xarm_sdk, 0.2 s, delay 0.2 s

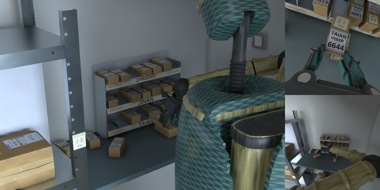R 803 -206 100, 45 7 -89, 17 -98 1, 53. Base. Camera -759 664 910, 85 -40 -35, -43 -90 -1
arm.set_servo_cartesian([803.0, -206.1, 100.3, 179.6, -27.4, 10.2])
arm.set_gripper_position(404)
base.move(0.0, 0.0, 0.0)

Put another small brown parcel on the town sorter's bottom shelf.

arm.set_servo_cartesian([800.9, -192.4, 99.4, 180.1, -27.6, 10.7])
arm.set_gripper_position(331)
